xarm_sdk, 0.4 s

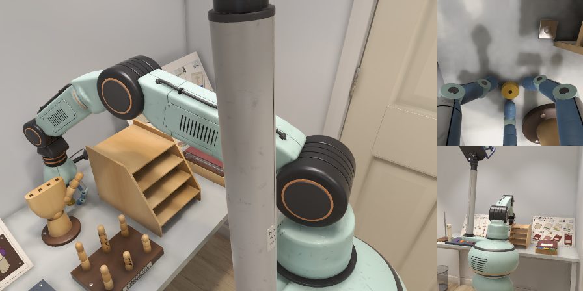R 593 234 764, 0 0 -100, -95 32 0, 39, tips 0 -28 146, 24 14 146, -24 13 146. Base. Camera -217 412 1482, 58 -57 -59, -69 -72 1
arm.set_servo_cartesian([592.9, 233.5, 764.3, -180.0, 0.0, -108.5])
arm.set_gripper_position(234)
arm.move_thumb(0.0, -27.7, 146.2)
arm.move_index(23.7, 14.0, 146.0)
arm.move_middle(-24.1, 13.5, 146.2)
base.move(0.0, 0.0, 0.0)

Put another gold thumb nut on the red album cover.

arm.set_servo_cartesian([592.8, 233.3, 763.5, -179.9, -0.1, -108.5])
arm.set_gripper_position(162)
arm.move_thumb(0.0, -20.5, 146.7)
arm.move_index(18.6, 10.7, 146.5)
arm.move_middle(-18.5, 10.6, 146.2)
